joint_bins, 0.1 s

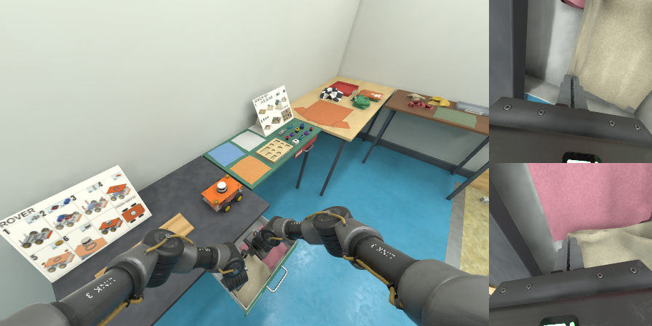R joints 52 6 -116 51 -24 -14 1, 516 -70 739, 24 22 -94, -69 -64 -33, 2. L joints 49 -7 -122 57 -46 -42 108, 422 31 739, 33 12 -94, -69 -64 -33, 2. Torso joints 937. Base. Head -5 42. Camera 134 -7 1640, 74 -6 -67, -9 -100 0

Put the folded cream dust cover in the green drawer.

127 125 128 121 128 131 127 0 127 128 127 124 129 129 126 0 128 128 128 128 128 128
